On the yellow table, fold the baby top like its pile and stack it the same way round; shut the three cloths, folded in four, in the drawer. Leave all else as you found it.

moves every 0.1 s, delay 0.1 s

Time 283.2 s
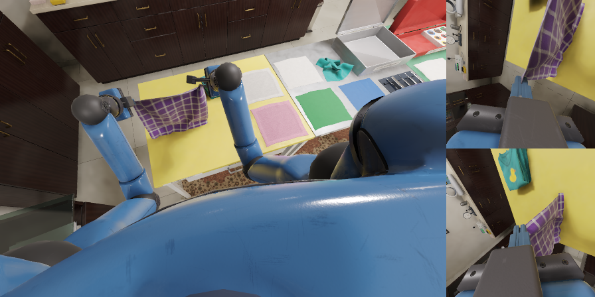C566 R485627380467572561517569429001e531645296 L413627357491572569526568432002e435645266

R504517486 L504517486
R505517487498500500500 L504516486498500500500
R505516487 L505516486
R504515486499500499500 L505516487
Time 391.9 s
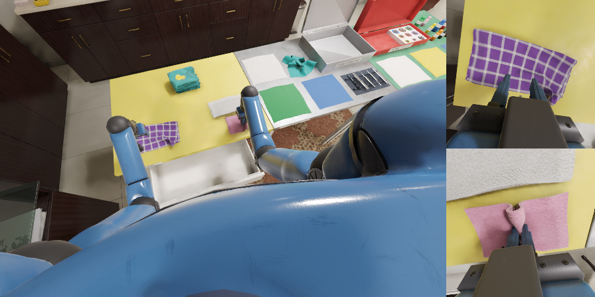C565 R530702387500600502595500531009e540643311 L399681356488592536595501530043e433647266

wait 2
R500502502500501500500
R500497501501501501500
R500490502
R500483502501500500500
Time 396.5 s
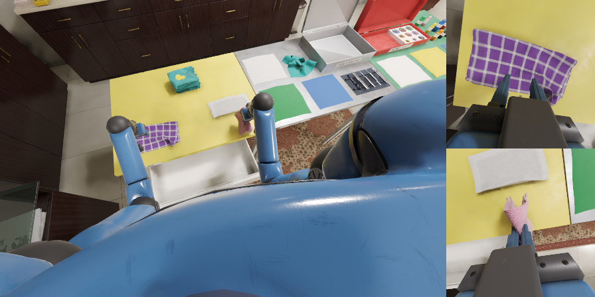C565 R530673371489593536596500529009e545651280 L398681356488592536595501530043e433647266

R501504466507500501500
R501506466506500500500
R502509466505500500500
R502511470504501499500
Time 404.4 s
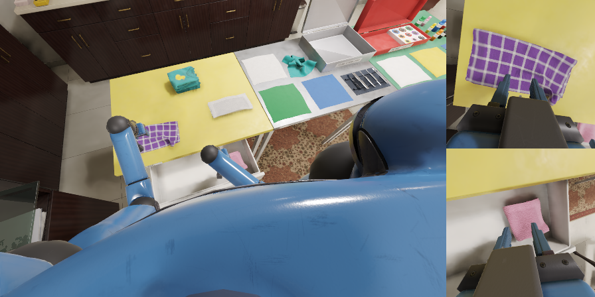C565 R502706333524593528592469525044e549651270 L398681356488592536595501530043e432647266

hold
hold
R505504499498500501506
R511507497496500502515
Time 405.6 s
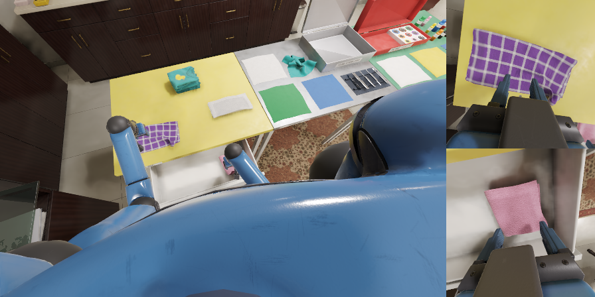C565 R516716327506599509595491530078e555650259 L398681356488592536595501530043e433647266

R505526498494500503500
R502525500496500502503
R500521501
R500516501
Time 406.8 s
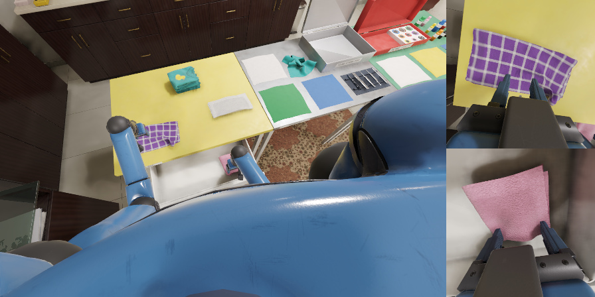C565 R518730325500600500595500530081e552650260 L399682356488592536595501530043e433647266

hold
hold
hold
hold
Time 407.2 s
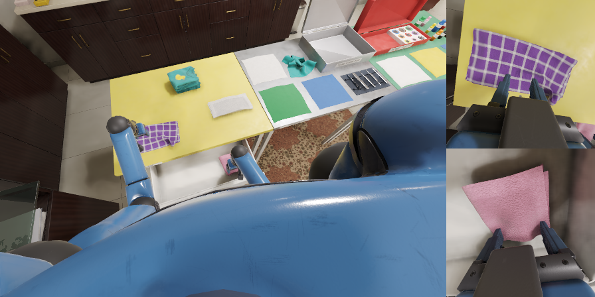C565 R518730325500600500595500530080e552650261 L399681356488592536595501530043e433647266

R501497500501500499500
R500488500503500499497
R500477501505500501496
R500467503508500502504
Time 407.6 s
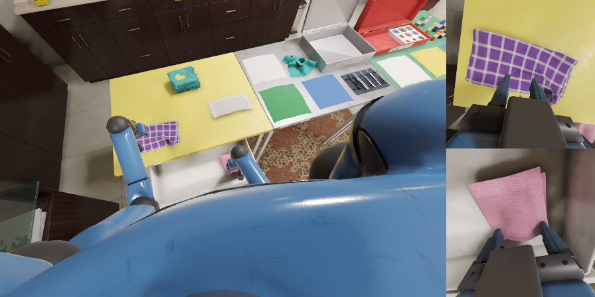C565 R518726325500600503595499530080e553650258 L398681356488592536595501530043e433647266

R500464507510500503500
R501466510512500503500
R501473511510500503500
R500481510507500503500
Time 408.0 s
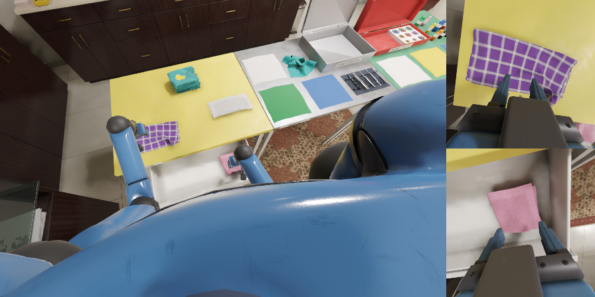C565 R518710328495598518595499530074e557648251 L398681356488592536595501530043e433647266

R500491507504500501500
hold
hold
R500502501
R500500502500500500497
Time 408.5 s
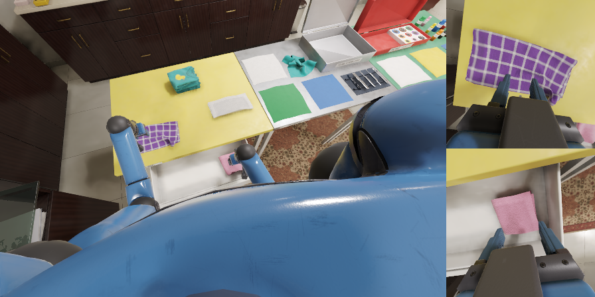C565 R519706330494597523595499530074e558647249 L399681356488592536595501530043e433647266

R501493506502500501500
R501485513504500502500
R502476521506500502500
R502470527508500503497
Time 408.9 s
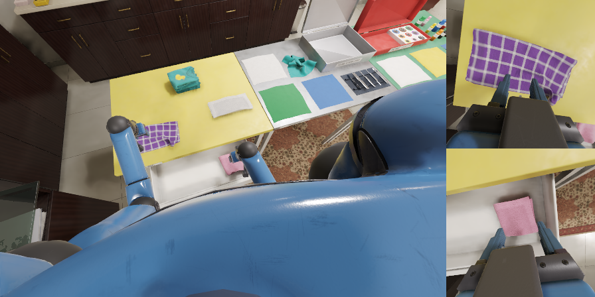C565 R519700333492596527595499530071e557647249 L398681356488592536595501530043e433647266

R502472532508500503500
R501478536508500503500
R501485540
R501490543
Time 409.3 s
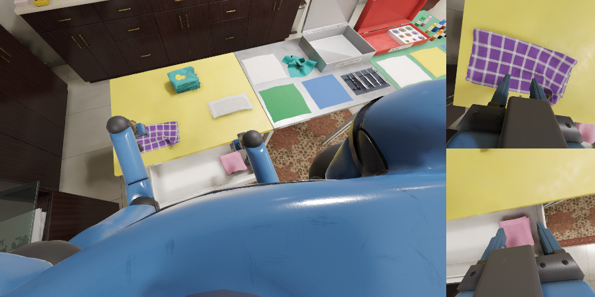C565 R520688347488592538595500530068e553649253 L398681356488592536595501530043e433647266

R500493547499501500500
R499495549498500500497
R498496549498500499500
R497497549
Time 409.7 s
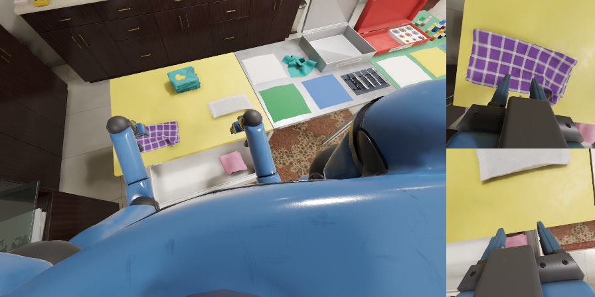C565 R520684367488592537595501530068e546651272 L399681356488592536595501530043e433647266

R496500549498500499500
R495502548497500499500
R494504547497500499500
R493505547496500499500
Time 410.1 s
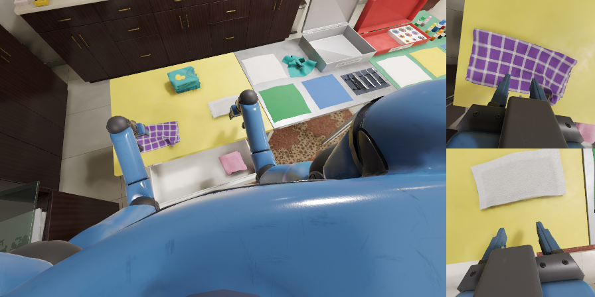C565 R519684388489594533595500530065e541649294 L398681356488592536595501530043e433647266

R491507546496500498497
R491509543497500498500
R492509534497500499500
R494507525
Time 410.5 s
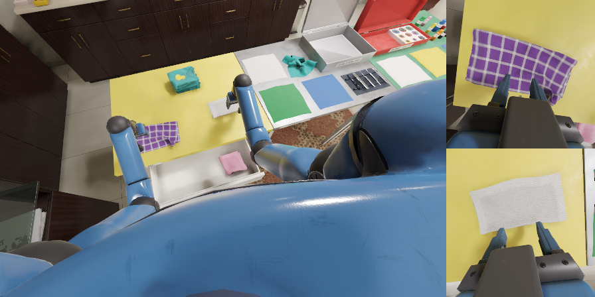C565 R516686407491596528595500530065e537640314 L399681356488592536595501530043e433647266

R497505514
R499503505500500500500
hold
hold
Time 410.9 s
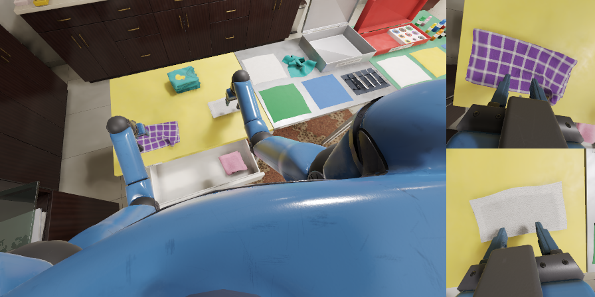C565 R515687411491596526595500530062e535636321 L398681356488592536595501530043e433647266

R499503503
hold
hold
hold
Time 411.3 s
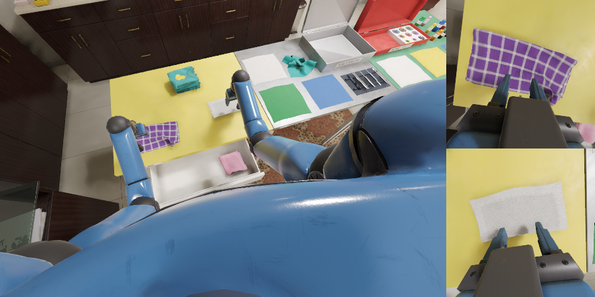C565 R515687411491596527595500530062e535636321 L399682356488592536595501530043e433647266

hold
hold
R499503503
hold
hold
R499503503
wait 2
R497511508498500499500
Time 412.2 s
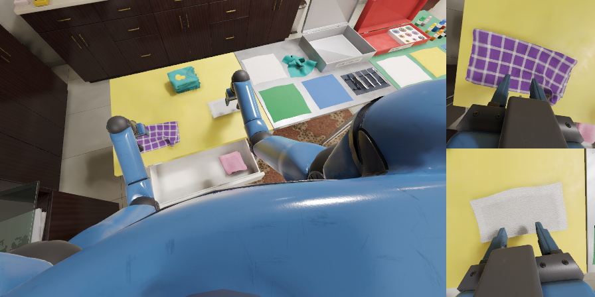C565 R515687411491596527595500530062e535636322 L398681356488592536595501530043e433647266

R494519514496500499500
R494523515496500498500
R495524513496500498500
R497525511495500498500
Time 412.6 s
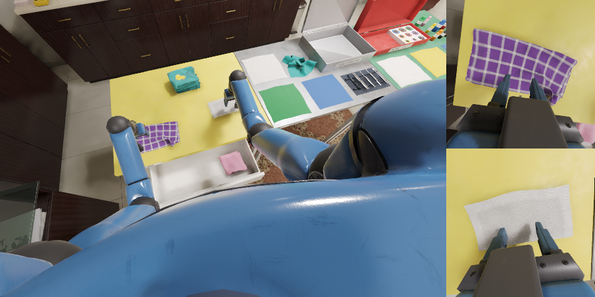C565 R513694415493597522595500530062e533631328 L399681356488592536595501530043e433647266

R498524510495500499500
R498517507497500499500
R499509505
hold
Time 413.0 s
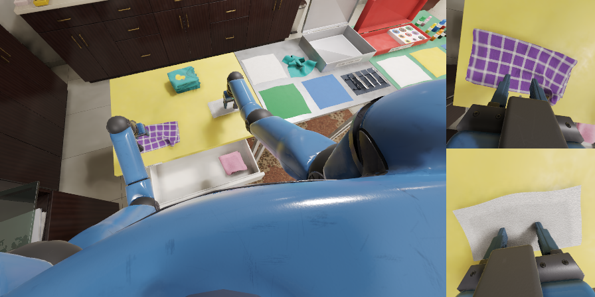C565 R512701417495598517595500530062e531623336 L399681356488592536595501530043e433647266

hold
hold
hold
R499505504
hold
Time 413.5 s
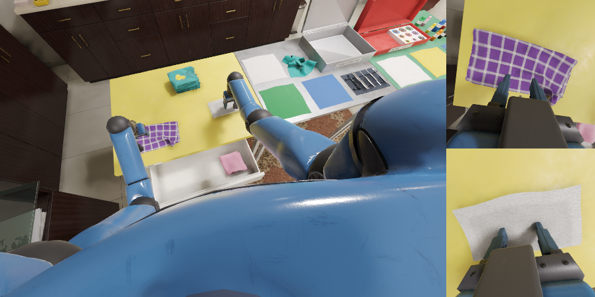C565 R512701417495598517595500530062e531623336 L399681356488592536595501530043e433647266

hold
hold
R499505505
R499507506
hold
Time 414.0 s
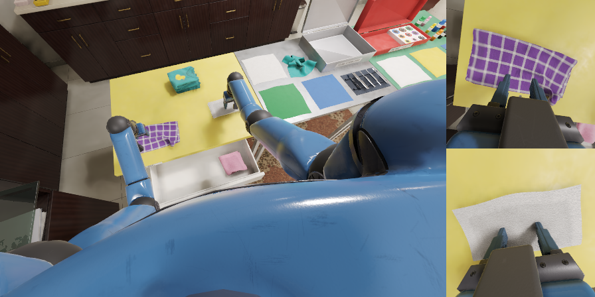C565 R512701417495598517595500530062e531623336 L399681356488592536595501530043e433647266

R499506506
R499507506500500500495
hold
R499507506
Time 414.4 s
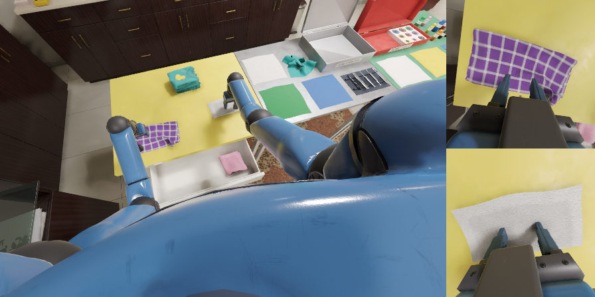C565 R513701417495598517595500530062e531623337 L399681356488592536595501530043e433647266

hold
hold
R498508506
R498508506500500500495
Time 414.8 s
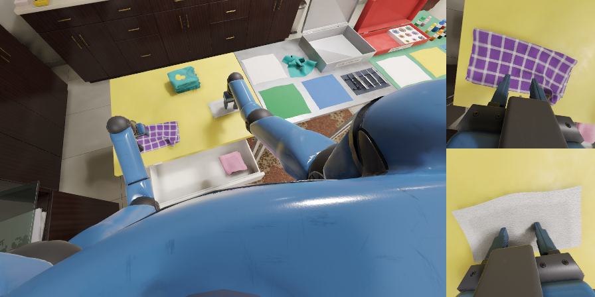C565 R513701417495598517595500530057e531623337 L399681356488592536595501530043e433647266

hold
R499508505
hold
R499509505500500500494
hold
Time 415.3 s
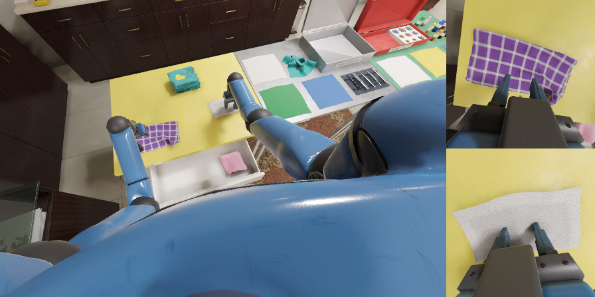C565 R512701417495598517595500530052e531622337 L399681356488592536595501530043e433647266

hold
hold
R499509505499500500495
hold
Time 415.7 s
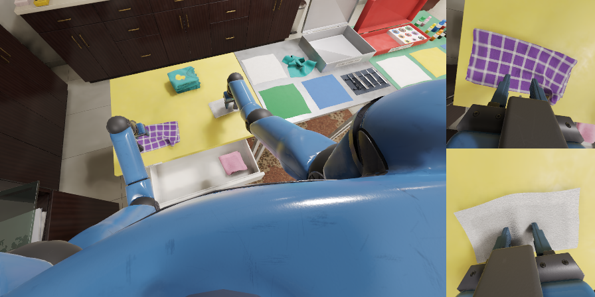C565 R512702417495598517595500530042e531623337 L399681356488592536595501530043e433647266

hold
R499510505
R499510505500500500495
hold
hold
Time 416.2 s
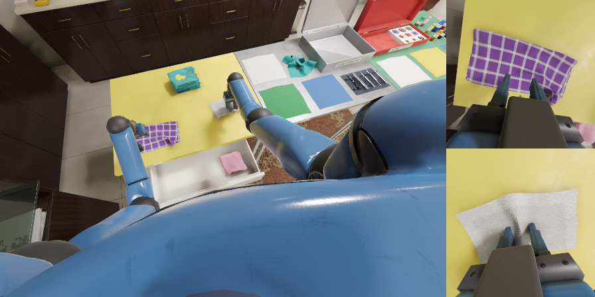C565 R512702418495598517595500530037e531622337 L399681356488592536595501530043e433647267

hold
R499510505499500500494
hold
hold
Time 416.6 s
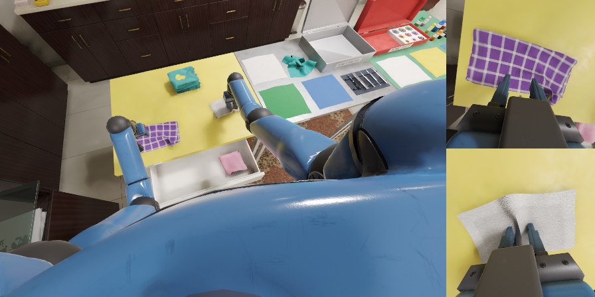C565 R512702418495598517595500530031e531622338 L399681356488592536595501530043e433647267

hold
R499510505500500500495
hold
hold
hold
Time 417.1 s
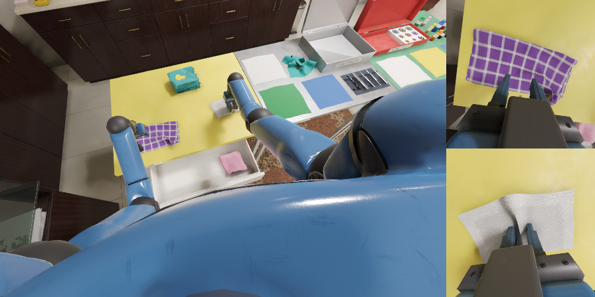C565 R512702418495598517595500530027e531622337 L399681356488592536595501530043e433647267

R499510504499500500495
hold
R499511505
hold
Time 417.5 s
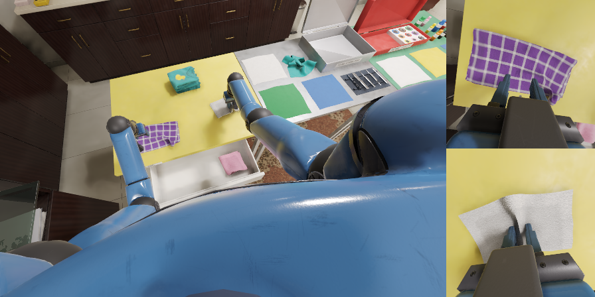C565 R512702418495598517595500530023e531622337 L399681356488592536595501530043e433647266

R499510504500500499494
hold
R498511505499500500500
hold
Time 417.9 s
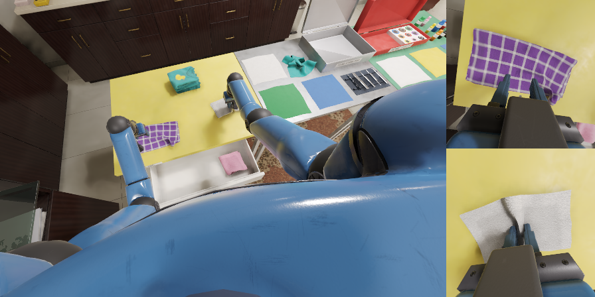C565 R512702418495598518595499530018e531622337 L399681356488592536595501530043e433647266

R499510504499500500493
hold
R498511505
hold
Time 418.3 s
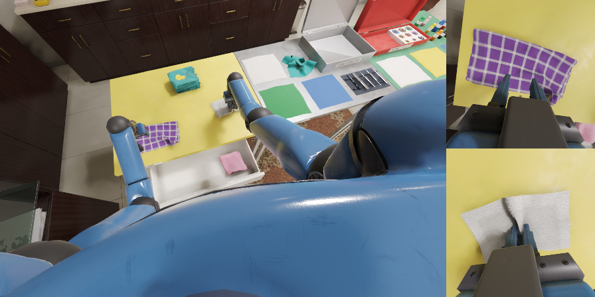C565 R512701418495598517595499530014e531622338 L399681356488592536595501530043e433647266

R499511504500500500494
hold
hold
hold
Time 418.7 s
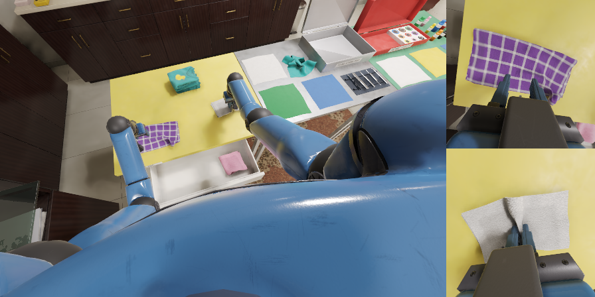C565 R512701418495598518595499530011e531622338 L399681357488592536595501530043e433647267

R498511504499500500495
hold
hold
hold
R499511504499499500495
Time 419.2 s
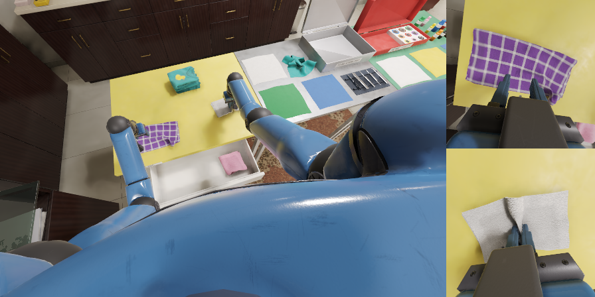C565 R512701418495598517596499530009e531622338 L398681357488592536595501530043e433647267

hold
hold
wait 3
R499506504499500500500
R499500504
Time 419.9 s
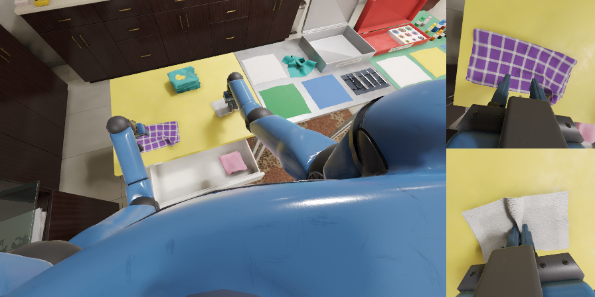C565 R512701418495598517595499530009e531622338 L399681356488592536595501530043e433647267

R499491504498500500500
R498482504
R498478503499500500500
R499477502499500500500
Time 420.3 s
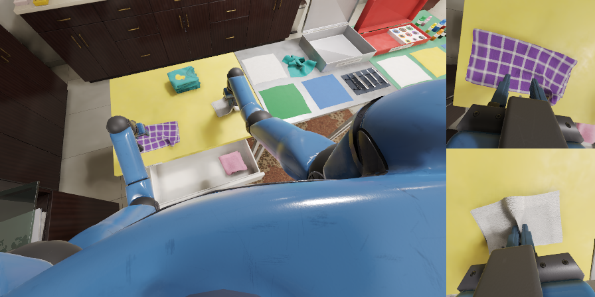C565 R512694417495599515595500530009e531624335 L398681356488592536595501530043e433647266

R499476502
R499476503499500500500
R499477502
R499478501
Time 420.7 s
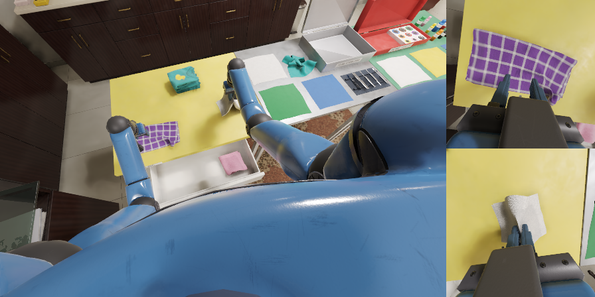C565 R512683416495599515595501530009e532626334 L398681356488592536595501530043e433647266

R497482495
R495486490501500500500
R495491489
R495495492
